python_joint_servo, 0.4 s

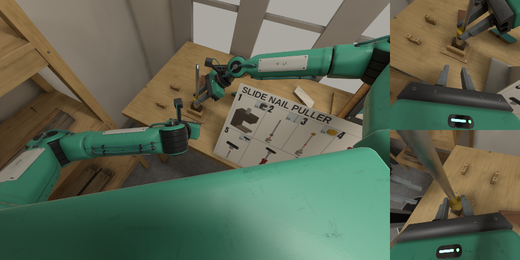R joints 85 46 -109 102 -60 33 -54, 570 -97 105, 5 72 -69, 100 -7 -1, 31. L joints 52 21 -88 126 10 -89 -105, 460 -46 95, 66 -27 -71, -37 -93 1, 30. Torso joints 681. Base. Camera 121 -13 634, 49 -8 -87, -17 -99 0
right.servo_j([1.482, 0.812, -1.898, 1.786, -1.046, 0.569, -0.943])
right.gripper.move(0.031)
left.servo_j([0.910, 0.363, -1.530, 2.194, 0.175, -1.560, -1.832])
left.gripper.move(0.030)
torso.move(0.681)
base.move(0.000, 0.000, 0.000)

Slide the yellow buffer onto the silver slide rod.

right.servo_j([1.463, 0.805, -1.899, 1.775, -1.054, 0.556, -0.953])
right.gripper.move(0.021)
left.servo_j([0.910, 0.363, -1.530, 2.193, 0.175, -1.559, -1.832])
